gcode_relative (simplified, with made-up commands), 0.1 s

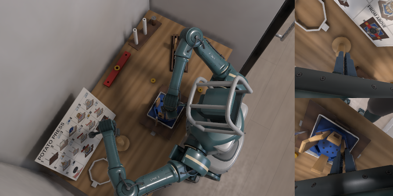R 249 20 147, 0 -1 -100, -69 72 0, 8. L 439 272 152, -1 1 -100, 51 -86 -1, 5. Base. Camera 97 436 1607, 19 -28 -94, -87 -50 -3

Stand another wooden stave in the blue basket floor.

T1 G91 G1 X0.6 Y0.5 Z-5.5 A0.0 B0.0 C0.0 S6.7
T2 G91 G1 X0.0 Y0.0 Z0.0 A0.0 B0.0 C0.0 S7.3
